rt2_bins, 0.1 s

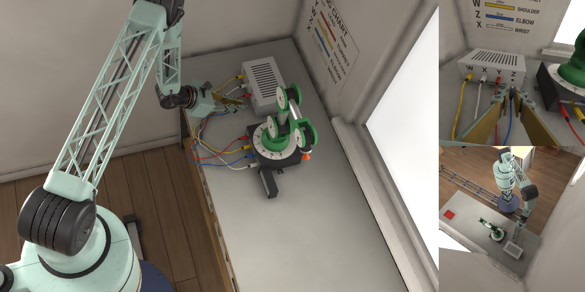R 559 -664 61, 0 -84 -55, -100 0 1, 13. Base. Camera -437 -209 1718, 44 -17 -88, -28 -96 5

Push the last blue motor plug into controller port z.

0 127 127 128 128 128 128 255 128 128 128
